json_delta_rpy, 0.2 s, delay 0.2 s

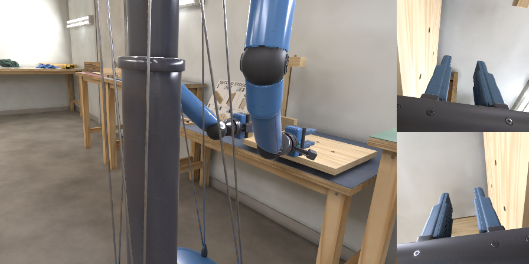R 409 -190 838, 100 -9 0, 0 0 -100, 33. L 430 49 838, 100 -8 0, 0 0 100, 34. Base. Camera -528 -606 1089, 67 70 -26, 73 -68 4

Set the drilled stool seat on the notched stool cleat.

{"right": {"position": {"x": 0.0, "y": 0.2, "z": -18.4}}, "left": {"position": {"x": -0.4, "y": 0.1, "z": -18.5}}}
